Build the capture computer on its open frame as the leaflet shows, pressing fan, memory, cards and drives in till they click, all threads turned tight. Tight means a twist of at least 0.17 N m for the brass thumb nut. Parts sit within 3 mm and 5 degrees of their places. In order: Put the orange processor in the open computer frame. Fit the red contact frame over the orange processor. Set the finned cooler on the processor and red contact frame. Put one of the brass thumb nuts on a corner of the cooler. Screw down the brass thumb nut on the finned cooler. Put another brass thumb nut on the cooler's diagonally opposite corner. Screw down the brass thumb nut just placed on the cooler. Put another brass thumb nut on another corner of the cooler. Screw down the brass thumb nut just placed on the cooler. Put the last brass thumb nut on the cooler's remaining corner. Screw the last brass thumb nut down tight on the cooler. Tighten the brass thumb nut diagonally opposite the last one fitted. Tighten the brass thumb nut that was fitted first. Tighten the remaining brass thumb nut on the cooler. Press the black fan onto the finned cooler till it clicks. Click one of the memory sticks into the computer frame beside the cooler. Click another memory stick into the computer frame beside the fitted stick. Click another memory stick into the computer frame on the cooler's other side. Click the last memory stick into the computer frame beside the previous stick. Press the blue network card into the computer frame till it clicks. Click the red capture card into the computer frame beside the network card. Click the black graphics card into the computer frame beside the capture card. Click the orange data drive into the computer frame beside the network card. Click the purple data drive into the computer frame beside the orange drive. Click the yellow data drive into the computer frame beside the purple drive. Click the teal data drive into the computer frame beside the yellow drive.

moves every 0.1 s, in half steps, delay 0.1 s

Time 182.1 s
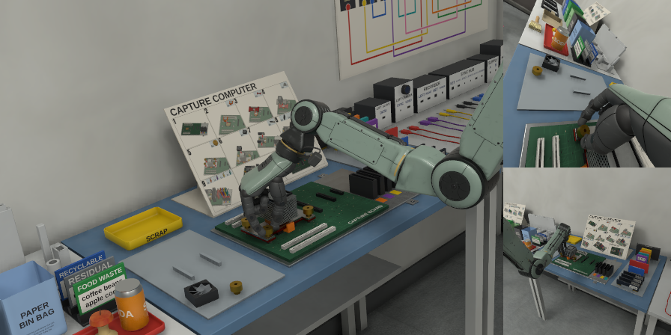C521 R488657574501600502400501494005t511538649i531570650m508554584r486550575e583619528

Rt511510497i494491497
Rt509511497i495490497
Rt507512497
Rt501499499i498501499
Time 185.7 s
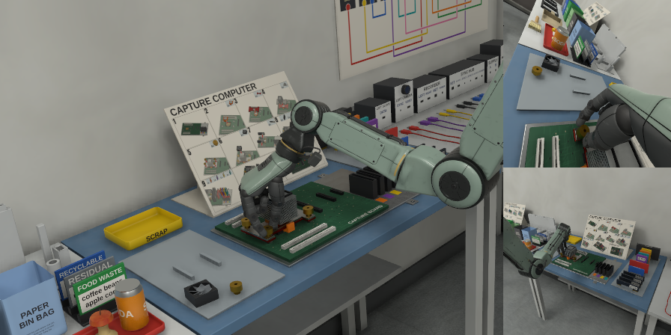C521 R488657574501600502400501494000t507541649i535567650m508554584r486550575e583619528

Rt511507498i493493496
Rt512508497i493492496
Rt512509497i493491496
Rt511511497i494490496
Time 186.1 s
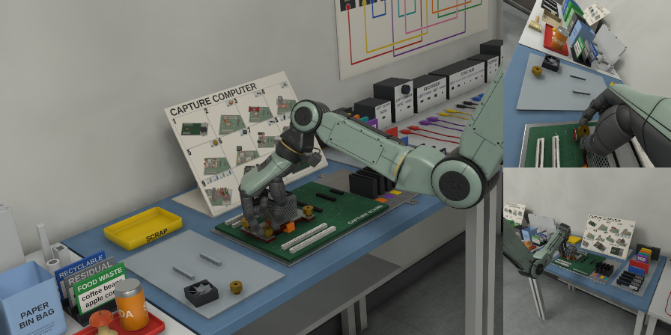C521 R488657574501600502400501494007t513537649i528572651m508554584r486550575e583619528

Rt510512496i496489496
hold
Rt502499500i498501500
Rt500495500i499504500
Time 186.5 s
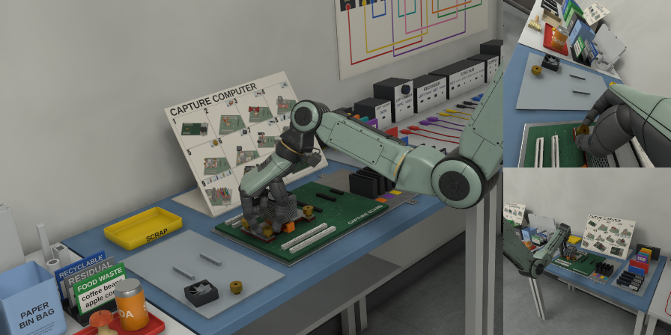C521 R488657574501600502400501494009t522536649i522573650m508554584r486550575e583619528

Rt499495500i500504500
Rt493498500i505502500
Rt487503500i512498500
Rt483508500i515493500
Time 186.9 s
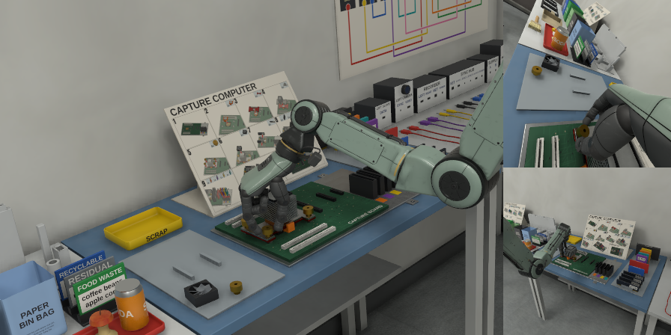C521 R488657574501600502400501494015t517531649i524577650m508554584r486550575e583619528

Rt488509499i512491499
Rt496509499i504491499
Rt502510499i496490498
Rt507511499i493489497
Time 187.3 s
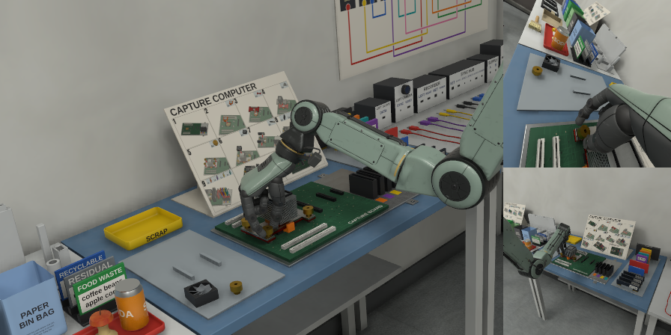C521 R488657574501600502400501494001t505541649i538567650m508554584r486550575e583619528

Rt509507500i494493498
Rt509506499
Rt510506499i495493497
Rt510507498i494493496
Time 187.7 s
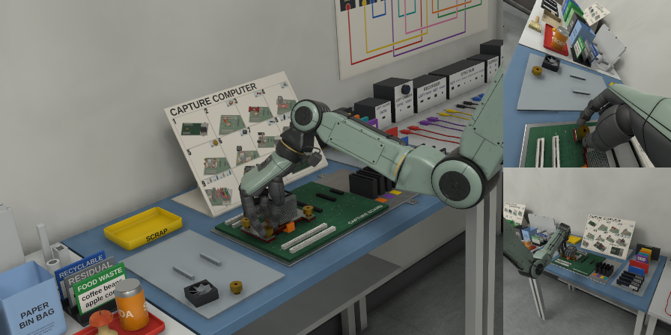C521 R488657574501600502400501494000t508541649i534567651m508554584r486550575e583619528

Rt511507497i494493496
Rt512508497i494492496
Rt512509497i494491496
Rt511510497i494490496
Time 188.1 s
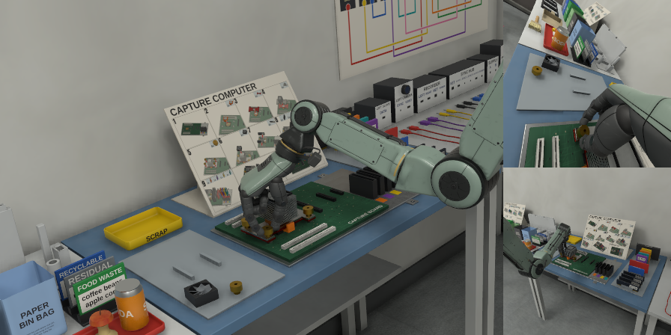C521 R488657574501600502400501494007t514537649i528571650m508554584r486550575e583619528

Rt509512497
Rt504500500i498500500
Rt501497499i499503500
Rt501496500i500504500
